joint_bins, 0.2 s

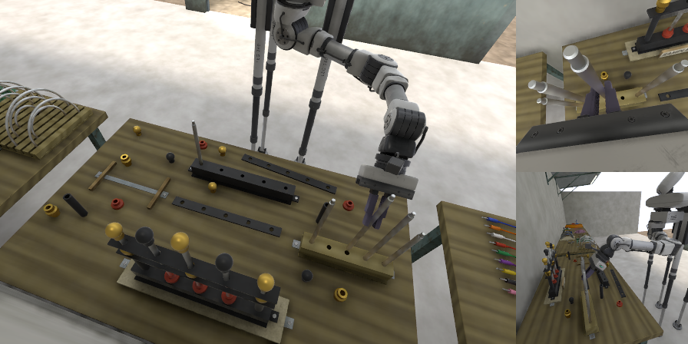R joints -70 88 77 72 97 58 -1, 903 356 1050, 70 0 -72, 0 -100 0, 12. Torso joints 666. Base. Camera 1247 164 1556, -61 -15 -78, -30 95 5

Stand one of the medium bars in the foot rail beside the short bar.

118 130 131 155 136 129 105 0 128 128 128 128
